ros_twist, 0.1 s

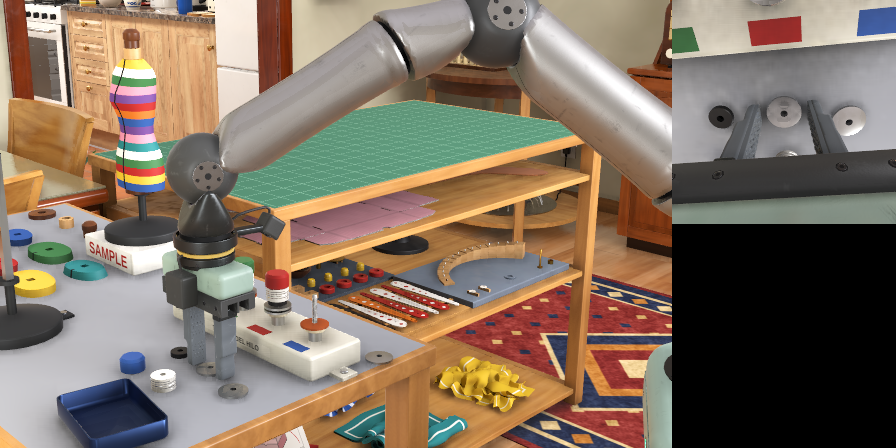R 621 190 14, 0 0 -100, -87 50 0, 43. Base. Camera 207 1084 465, 27 -92 -29, -96 -28 0

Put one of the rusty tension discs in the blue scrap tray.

twist: {linear: {x: -0.026, y: -0.018, z: 0.137}, angular: {x: 0.00, y: 0.00, z: 0.00}}
gripper: {position: 0.043}
cmd_vel: {linear: {x: 0.000, y: 0.000}, angular: {z: 0.00}}
